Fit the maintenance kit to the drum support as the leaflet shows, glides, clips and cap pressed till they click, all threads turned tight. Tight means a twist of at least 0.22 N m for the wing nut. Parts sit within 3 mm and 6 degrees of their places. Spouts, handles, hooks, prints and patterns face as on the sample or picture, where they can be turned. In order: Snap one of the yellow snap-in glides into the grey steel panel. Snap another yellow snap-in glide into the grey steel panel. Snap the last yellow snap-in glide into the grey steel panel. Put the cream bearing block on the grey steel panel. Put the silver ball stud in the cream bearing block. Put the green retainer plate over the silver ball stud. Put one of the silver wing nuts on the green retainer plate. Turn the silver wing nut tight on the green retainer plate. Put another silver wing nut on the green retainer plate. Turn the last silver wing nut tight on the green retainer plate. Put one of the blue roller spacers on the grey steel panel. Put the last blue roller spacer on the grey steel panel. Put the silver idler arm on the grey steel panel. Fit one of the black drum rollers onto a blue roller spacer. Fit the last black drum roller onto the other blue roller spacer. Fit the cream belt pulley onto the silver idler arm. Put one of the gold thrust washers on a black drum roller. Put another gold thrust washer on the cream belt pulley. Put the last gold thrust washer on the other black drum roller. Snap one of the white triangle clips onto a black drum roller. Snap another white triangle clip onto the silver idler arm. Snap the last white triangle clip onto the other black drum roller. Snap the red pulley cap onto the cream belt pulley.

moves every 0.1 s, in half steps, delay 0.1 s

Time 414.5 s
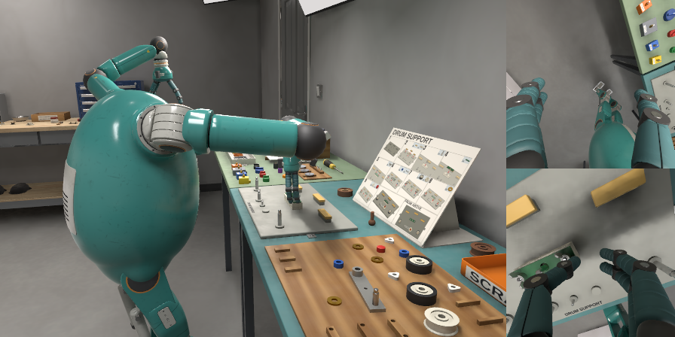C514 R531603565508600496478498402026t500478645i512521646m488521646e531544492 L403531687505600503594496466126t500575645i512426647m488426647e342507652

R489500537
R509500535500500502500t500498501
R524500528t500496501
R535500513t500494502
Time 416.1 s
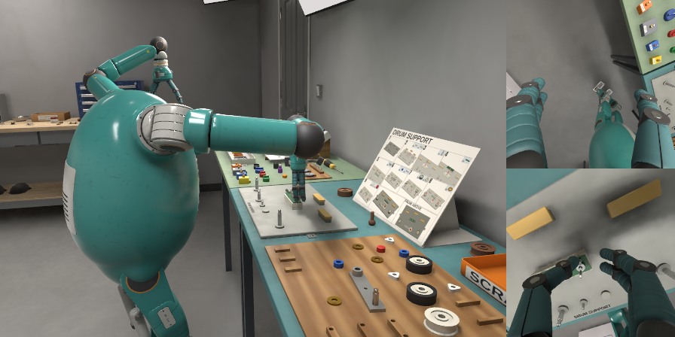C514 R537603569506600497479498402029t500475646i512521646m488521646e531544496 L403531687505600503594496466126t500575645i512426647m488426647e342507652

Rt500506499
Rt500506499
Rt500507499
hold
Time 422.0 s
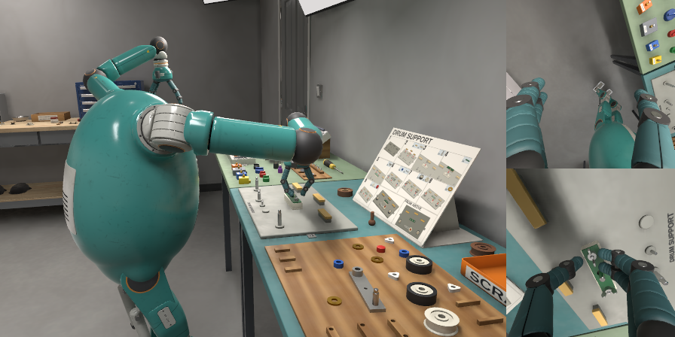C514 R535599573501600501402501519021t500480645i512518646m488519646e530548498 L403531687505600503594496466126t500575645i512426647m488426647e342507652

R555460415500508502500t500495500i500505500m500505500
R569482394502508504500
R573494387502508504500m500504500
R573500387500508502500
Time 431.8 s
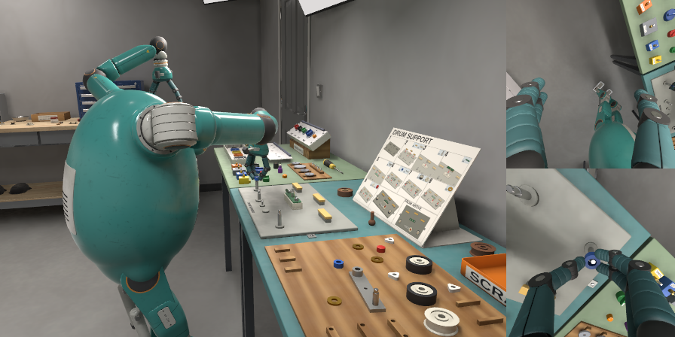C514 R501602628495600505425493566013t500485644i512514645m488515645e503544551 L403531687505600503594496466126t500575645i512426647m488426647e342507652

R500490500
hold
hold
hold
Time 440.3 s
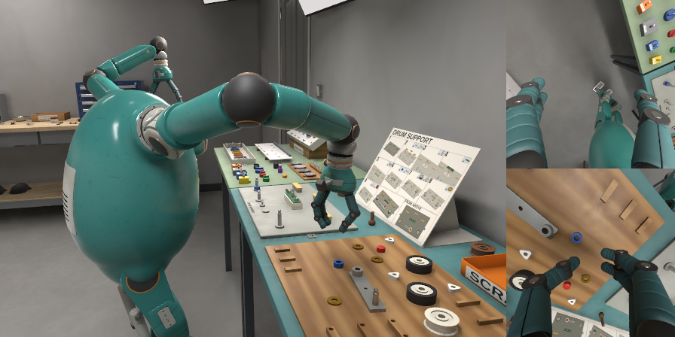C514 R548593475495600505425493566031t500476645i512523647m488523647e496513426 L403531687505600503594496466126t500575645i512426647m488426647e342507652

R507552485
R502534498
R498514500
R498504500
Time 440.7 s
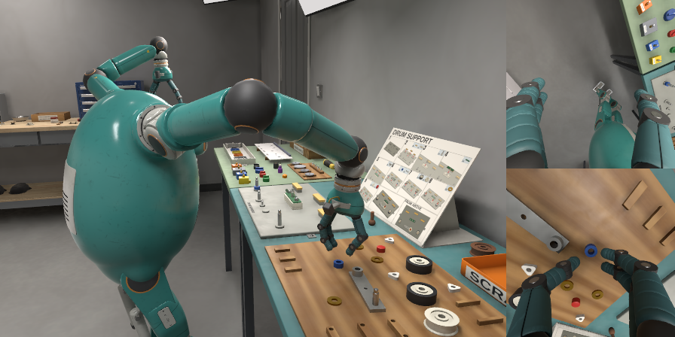C514 R550604470495600505425493566031t500476645i512523647m488523647e498516426 L403531687505600503594496466126t500575645i512426647m488426647e342507652

hold
hold
hold
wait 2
R500496500
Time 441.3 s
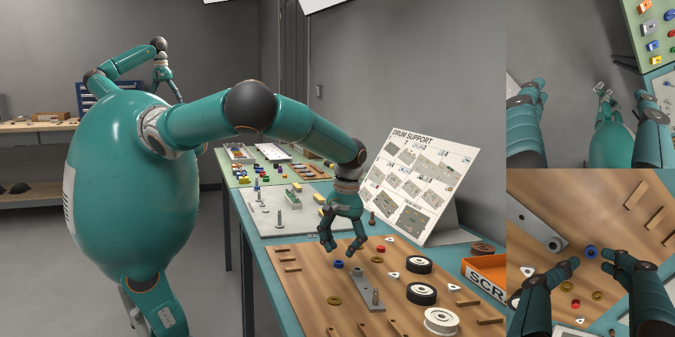C514 R549605470495600504425493566031t500476645i512523647m488523647e498516426 L403531687505600503594496466126t500575645i512426647m488426647e342507652

hold
hold
hold
R500516500
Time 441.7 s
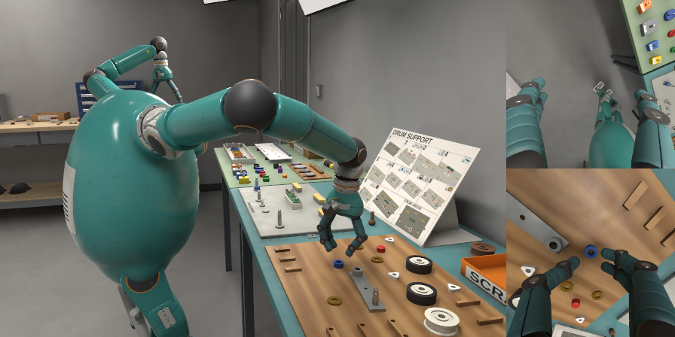C514 R549604470495600504425493566031t500476645i512523647m488523647e498516426 L403531687505600503594496466126t500575645i512426647m488426647e342507652

R498532500
R498534500
R500528500
R500522500
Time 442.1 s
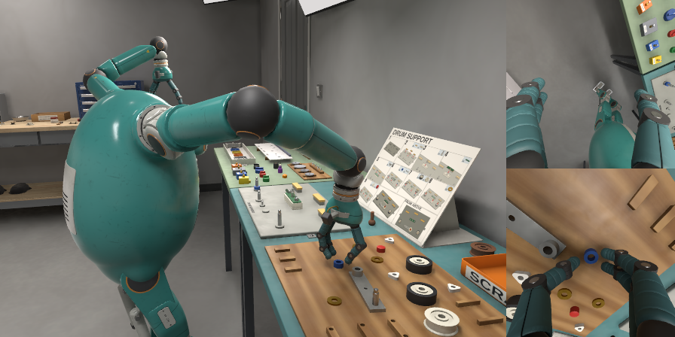C514 R549610470495600504425493566031t500476645i512523647m488523647e499519426 L403531687505600503594496466126t500575645i512426647m488426647e342507652

R500516500
hold
hold
R500500500t500503500i500496500m500496500
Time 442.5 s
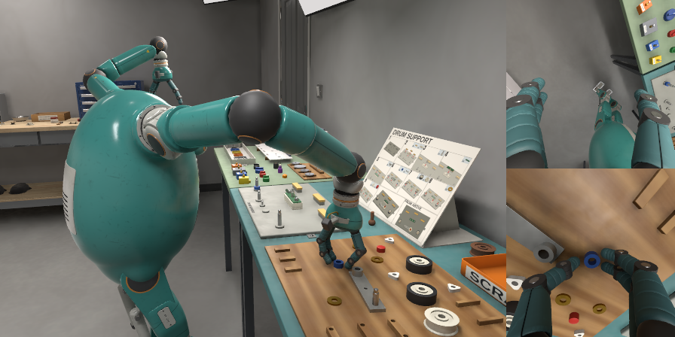C514 R549613470495600504425493566031t500476645i512523647m488523647e500521426 L403531687505600503594496466126t500575645i512426647m488426647e342507652

Rt500511500i500490500m500490500
Rt500504499i500496499m500496499
Rt500501500i500497500m500497500
Rt500501500i500498500m500498500
Rt500510497i500492498m500492498
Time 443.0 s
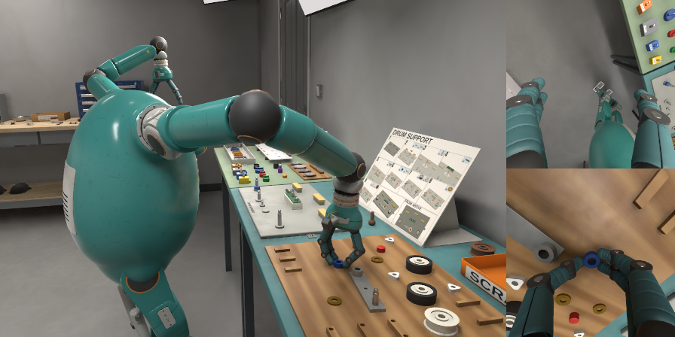C514 R549613470495600504425493566020t500481645i512517646m488518646e500521426 L403531687505600503594496466126t500575645i512426647m488426647e342507652

Rt500517494i500487496m500487496
Rt500519492i500486494m500485494
hold
Ri500486494m500485494
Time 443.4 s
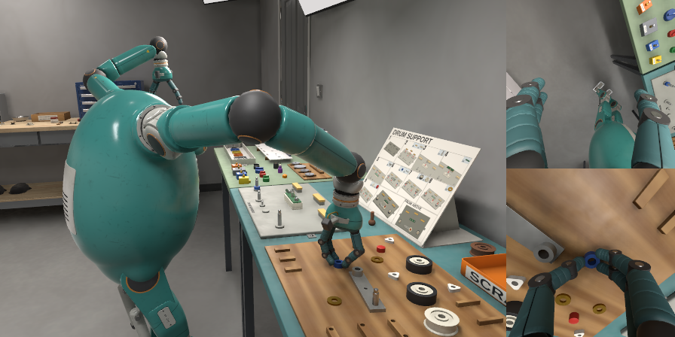C514 R549613470495600504425493566014t500484645i512515646m488516646e500521426 L403531687505600503594496466126t500575645i512426647m488426647e342507652

Rt500515494i500489496m500487495
Rt500512495i500491497m500489496
hold
R500498500
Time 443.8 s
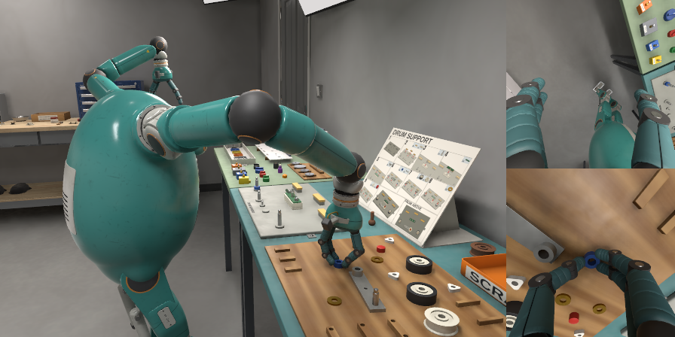C514 R549613470495600504425493566014t500484645i512514646m488515646e500521426 L403531687505600503594496466126t500575645i512426647m488426647e342507652

R500488500
R500472500
R500448498
R500432498
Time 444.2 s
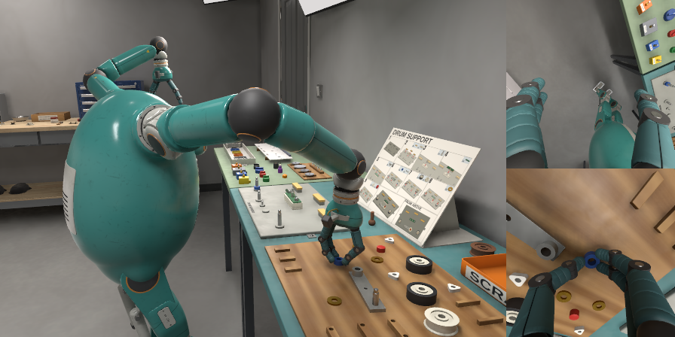C514 R549610470495600504425493566015t500484645i512515646m488515646e499519426 L403531687505600503594496466126t500575645i512426647m488426647e342507652

R500422500
R498424500
R498452500
R500482500
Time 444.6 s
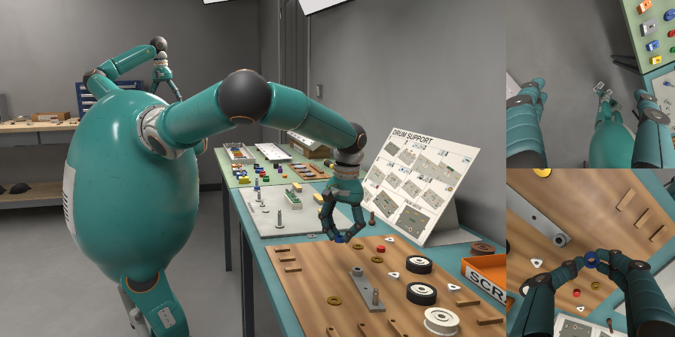C514 R549594470495600504425493566014t500484645i512515646m488515646e495511426 L403531687505600503594496466126t500575645i512426647m488426647e342507652

hold
hold
hold
hold
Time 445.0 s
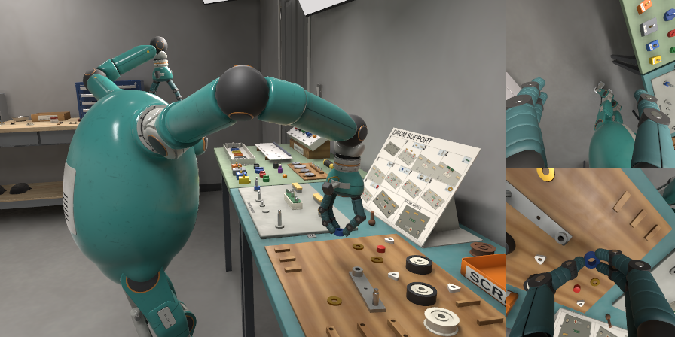C514 R549592470495600504425493566014t500484645i512515646m488515646e494510426 L403531687505600503594496466126t500575645i512426647m488426647e342507652

B502499495
B508498481
B516496463
B521494450
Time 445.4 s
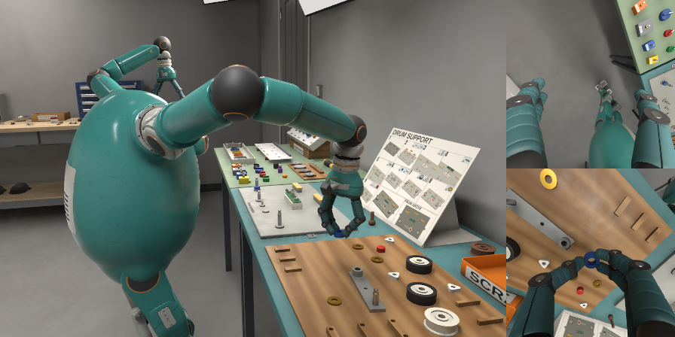C514 R548592465495600505427493568014t500484645i512515646m488515646e493510424 L410531688506600503593496463126t500575645i512426647m488426647e346507654

B522493447
B519494455
B512497473
hold
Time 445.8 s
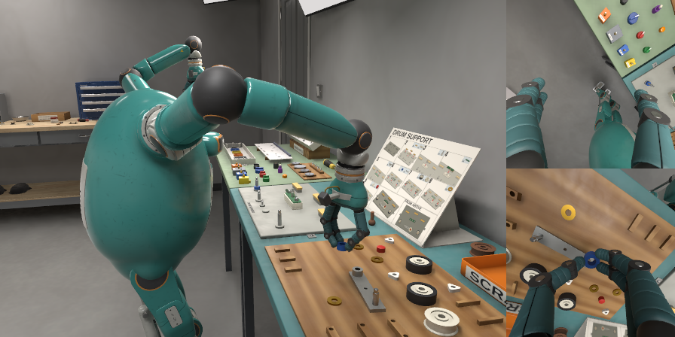C514 R546592450496600505438493578014t500484645i512515646m488515646e485510417 L442531689505600502586497450126t500575645i512426647m488426647e373507665

hold
hold
hold
hold
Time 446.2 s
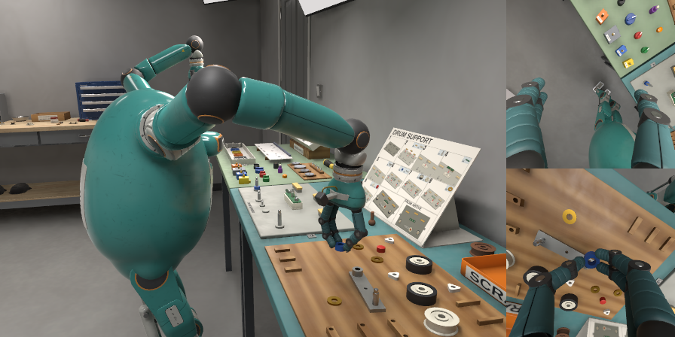C514 R545592449496600505438493578014t500484645i512515646m488515646e484510416 L441531690506600502586496450126t500575645i512426647m488426647e375507666

hold
hold
hold
R494492529500498498500
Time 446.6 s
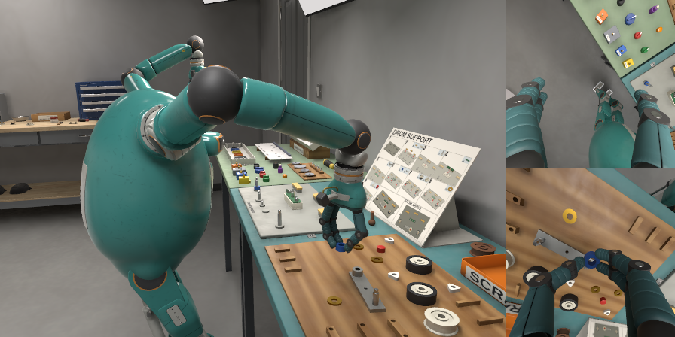C514 R545592449496600505438493578014t500484645i512515646m488515646e484510416 L442531689506600502586496450126t500575645i512426647m488426647e375507666

R487490563502496498500
R480494594500494500500
R476500615500494500500
R474500623500492500500
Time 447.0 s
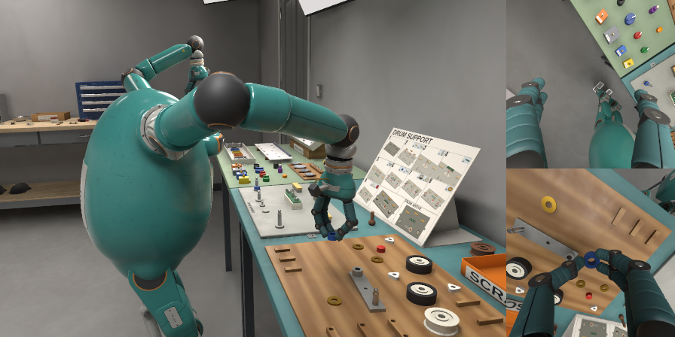C514 R542591464496600505435494576014t500484645i512515646m488515646e486513416 L442531689506600502586496450126t500575645i512426647m488426647e375507666

R475500625502492500500
R475500625500492500500
R475500625500492502500
R472500623500494502500e582558569
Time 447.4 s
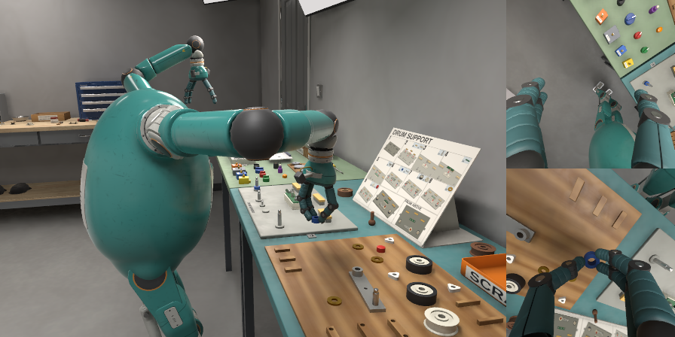C514 R537591491497600505431494572014t500484645i512515646m488515646e500527422 L442531689505600502586497450126t500575645i512426647m488426647e375507666

R468500621502494500500
R456500616502492500500
R445502611500492502500
R442504597500494500500
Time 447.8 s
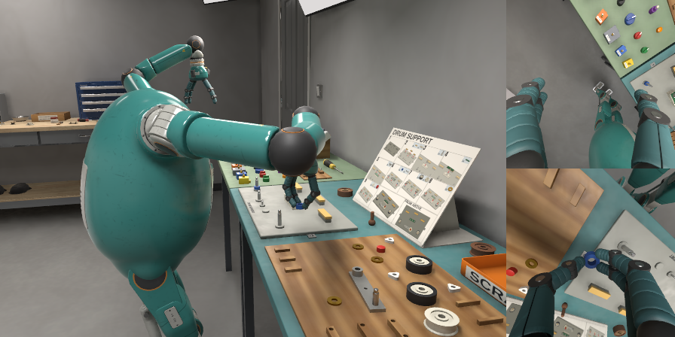C514 R529591517496600505427493568014t500484645i512515646m488515646e517539438 L442531689505600502586497450126t500575645i512426647m488426647e375507666

R445508581502494500500
R460518554
R480524526500498500500
R493518509
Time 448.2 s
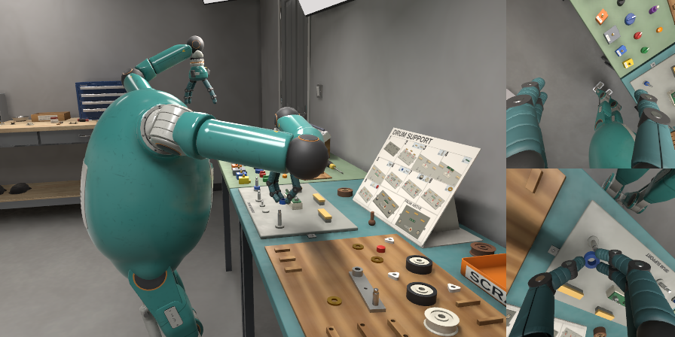C514 R519593532496600505425494566014t500484645i512515646m488515646e526546455 L442531690505600502586496450126t500575645i512426647m488426647e375507666

R498506502
hold
hold
hold
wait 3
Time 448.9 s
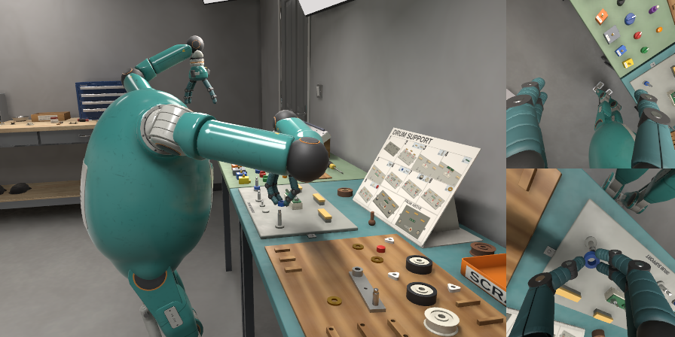C514 R519595533496600505425494566014t500484645i512515646m488515646e526547456 L442531689506600502586496450126t500575645i512426647m488426647e375507666

hold
R500502500
R498506500
R494508499
R494508499502500498500
R496506498
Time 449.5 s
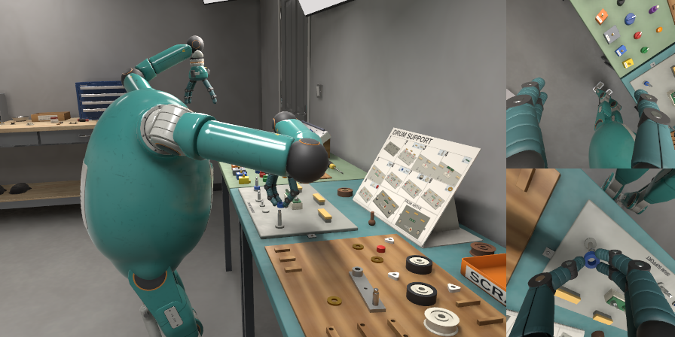C514 R518596533496600505425494566014t500484645i512515646m488515646e526548456 L442531689506600502586496450126t500575645i512426647m488426647e375507666

R496508498
R496508500
R496510500
R498510500
